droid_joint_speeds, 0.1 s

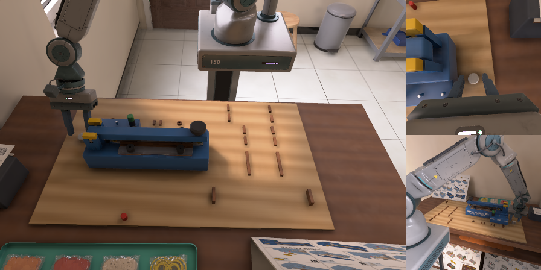R joints 62 51 10 90 27 28 -79, 481 -468 48, 43 -1 -91, -2 -100 0, 42. Torso joints 530. Base. Camera 978 -125 646, -63 2 -77, 0 100 3

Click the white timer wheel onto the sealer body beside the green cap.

[0.01, 0.03, 0.02, 0.03, 0.01, -0.05, -0.02, 0.62, -0.001, 0.000, 0.000, 0.00]
